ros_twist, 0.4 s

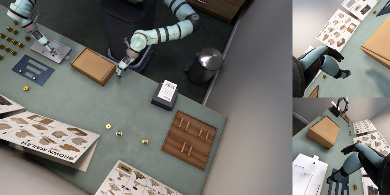R 655 -149 133, -1 1 -100, 34 94 1, 81, tips 13 -11 103, 18 89 104, 3 90 105. L 599 271 138, 21 -3 -98, -97 15 -21, 39, tips 13 -14 104, 17 -65 105, 4 -65 105. Base. Camera 990 531 1022, -34 -9 -93, -44 89 8

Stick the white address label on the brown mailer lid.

right_twist: {linear: {x: 0.002, y: -0.004, z: 0.000}, angular: {x: -0.01, y: 0.00, z: 0.03}}
right_gripper: {position: 0.081}
right_thumb: {thumb_x: 0.000, thumb_y: 0.000, thumb_z: 0.000}
right_index: {index_x: 0.000, index_y: 0.000, index_z: 0.000}
right_middle: {middle_x: 0.000, middle_y: 0.000, middle_z: 0.000}
left_twist: {linear: {x: -0.001, y: -0.003, z: 0.001}, angular: {x: 0.00, y: 0.00, z: 0.00}}
left_gripper: {position: 0.039}
left_thumb: {thumb_x: 0.000, thumb_y: 0.000, thumb_z: 0.000}
left_index: {index_x: 0.000, index_y: 0.000, index_z: 0.000}
left_middle: {middle_x: 0.000, middle_y: 0.000, middle_z: 0.000}
cmd_vel: {linear: {x: 0.000, y: 0.000}, angular: {z: 0.000}}
